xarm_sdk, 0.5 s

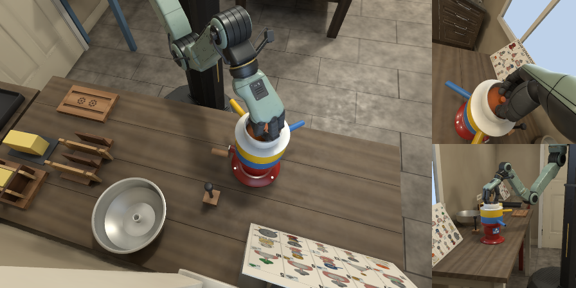R 168 659 263, 0 2 -100, 21 98 2, 28, tips 19 31 148, 31 78 150, 8 78 150, -13 50 76. Base. Camera 476 863 847, -27 -38 -88, -74 67 -6
arm.set_servo_cartesian([168.4, 658.6, 263.1, 179.1, -0.1, 168.1])
arm.set_gripper_position(203)
arm.move_thumb(19.4, 31.4, 148.3)
arm.move_index(30.8, 77.6, 149.8)
arm.move_middle(8.2, 78.4, 149.6)
arm.move_ring(-13.4, 49.5, 76.2)
base.move(0.0, 0.0, 0.0)

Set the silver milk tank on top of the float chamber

arm.set_servo_cartesian([178.5, 655.7, 296.8, 179.1, -0.1, 167.8])
arm.set_gripper_position(180)
arm.move_thumb(19.5, 34.4, 148.3)
arm.move_index(30.8, 78.2, 149.8)
arm.move_middle(8.1, 78.3, 149.7)
arm.move_ring(-13.4, 49.0, 79.2)
